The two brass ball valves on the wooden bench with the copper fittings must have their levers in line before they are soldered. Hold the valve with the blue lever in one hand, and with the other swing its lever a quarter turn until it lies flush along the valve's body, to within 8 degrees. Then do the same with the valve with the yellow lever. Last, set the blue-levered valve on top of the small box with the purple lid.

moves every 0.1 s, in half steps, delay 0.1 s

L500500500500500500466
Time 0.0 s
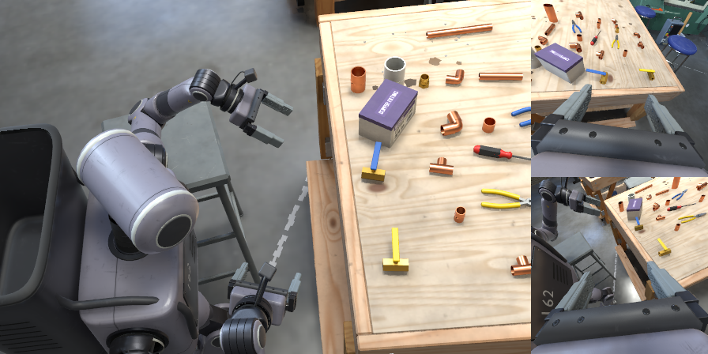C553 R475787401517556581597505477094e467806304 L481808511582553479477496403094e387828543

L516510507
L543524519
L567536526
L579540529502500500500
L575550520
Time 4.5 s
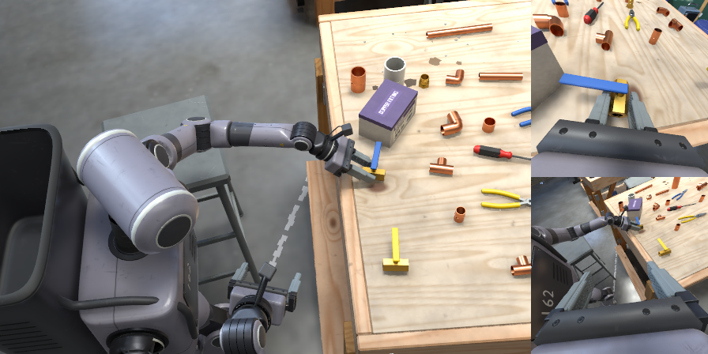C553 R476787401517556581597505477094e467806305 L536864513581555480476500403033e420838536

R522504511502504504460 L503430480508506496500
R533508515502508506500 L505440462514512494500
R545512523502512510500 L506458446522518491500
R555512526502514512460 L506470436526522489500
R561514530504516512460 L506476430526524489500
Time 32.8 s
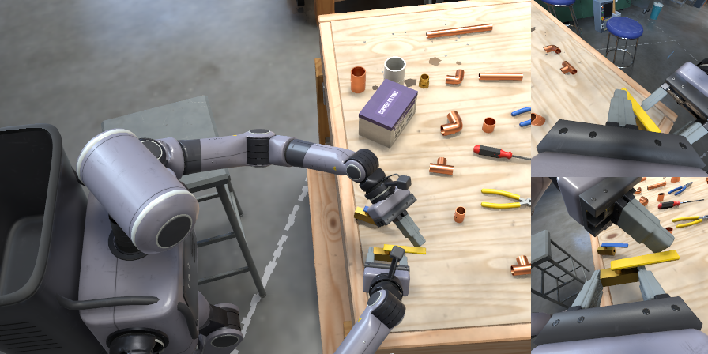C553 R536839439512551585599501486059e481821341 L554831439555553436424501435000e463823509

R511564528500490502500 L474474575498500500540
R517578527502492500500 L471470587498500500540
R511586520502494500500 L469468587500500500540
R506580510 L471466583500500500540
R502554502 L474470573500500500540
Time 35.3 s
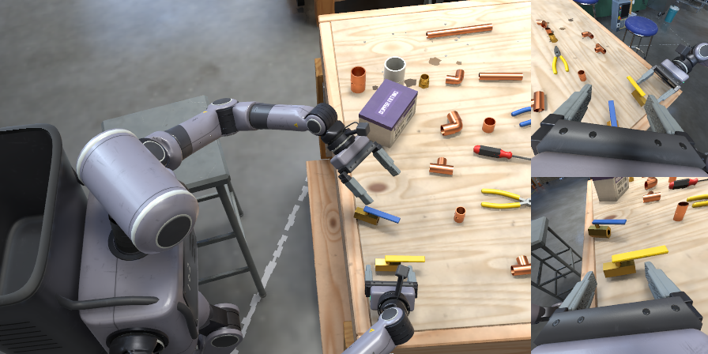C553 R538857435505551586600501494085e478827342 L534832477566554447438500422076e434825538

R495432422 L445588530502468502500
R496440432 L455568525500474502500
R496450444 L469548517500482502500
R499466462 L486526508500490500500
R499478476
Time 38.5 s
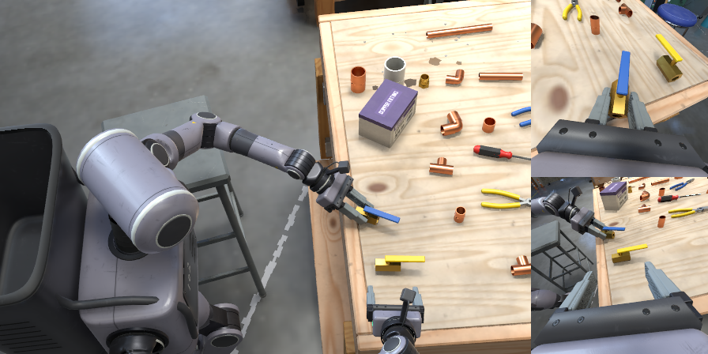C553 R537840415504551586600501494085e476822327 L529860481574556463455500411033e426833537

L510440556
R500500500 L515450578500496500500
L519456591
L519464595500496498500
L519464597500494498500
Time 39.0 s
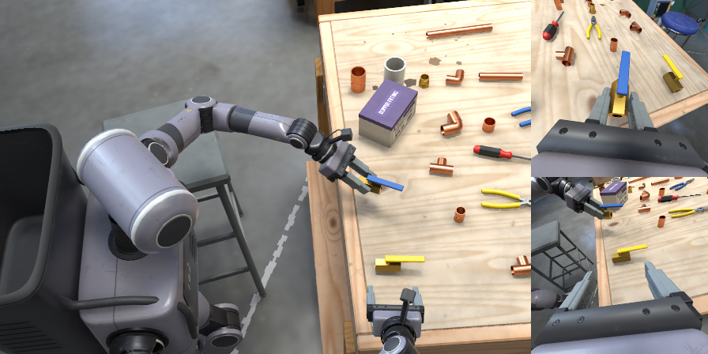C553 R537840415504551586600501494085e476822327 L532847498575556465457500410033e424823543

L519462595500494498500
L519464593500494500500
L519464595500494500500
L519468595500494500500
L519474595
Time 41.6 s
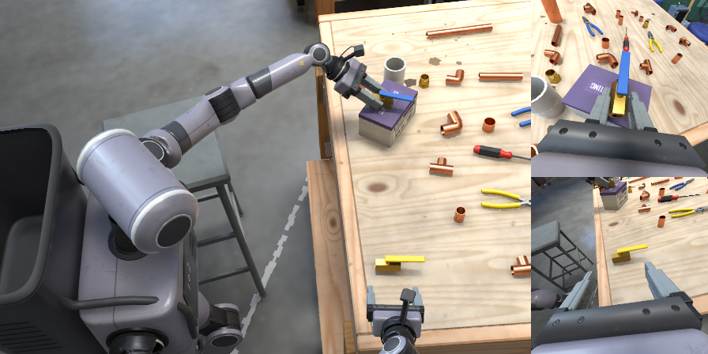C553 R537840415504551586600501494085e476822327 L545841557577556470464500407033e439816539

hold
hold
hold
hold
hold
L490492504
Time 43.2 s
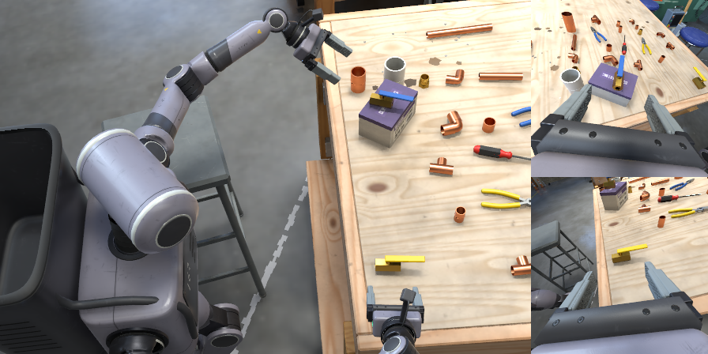C553 R537840415504551586600501494085e476822327 L518816568577556470464500407094e414806551

hold
hold
hold
hold
hold
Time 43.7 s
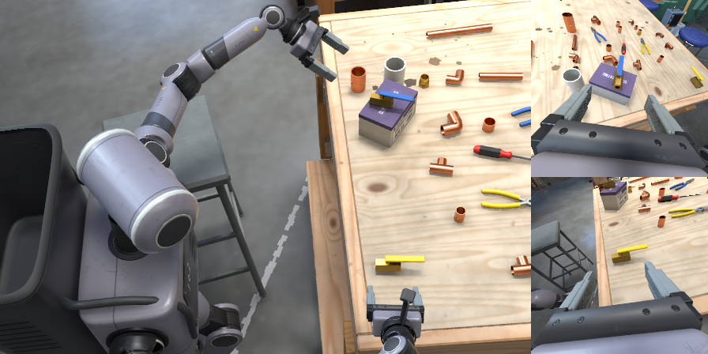C553 R537840415504551586600501494085e476822327 L517815568577556470464500407094e414805551

hold
hold
hold
hold
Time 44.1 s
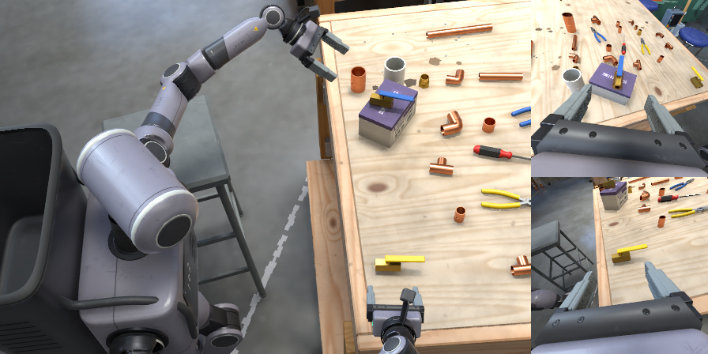C553 R537840415504551586600501494085e476822327 L517815568577556470464500407094e414805551

hold
hold
hold
hold
hold
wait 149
done
